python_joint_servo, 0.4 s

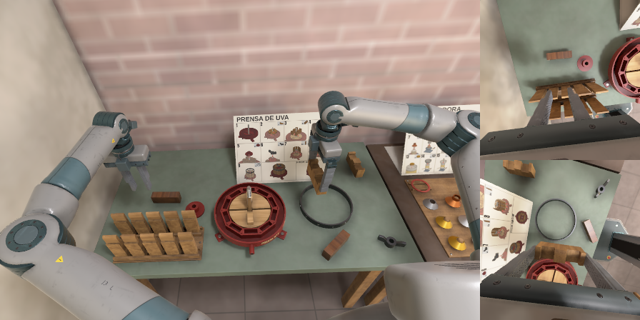R joints 99 26 -84 101 100 -98 -12, 578 -81 250, 0 0 -100, -100 4 0, 115. L joints 113 57 -110 77 -78 92 11, 645 507 238, 0 0 -100, -13 -99 0, 39. Torso joints 655. Base. Camera 30 228 925, 70 -7 -71, -15 -99 -5
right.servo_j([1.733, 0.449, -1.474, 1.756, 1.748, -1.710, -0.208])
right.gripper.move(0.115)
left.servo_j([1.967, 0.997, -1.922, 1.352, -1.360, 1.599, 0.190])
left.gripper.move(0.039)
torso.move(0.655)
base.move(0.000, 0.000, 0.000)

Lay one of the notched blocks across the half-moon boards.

right.servo_j([1.849, 0.163, -1.420, 1.469, 1.825, -1.783, -0.123])
right.gripper.move(0.105)
left.servo_j([1.966, 0.998, -1.922, 1.352, -1.360, 1.598, 0.190])
base.move(0.000, 0.000, 0.001)
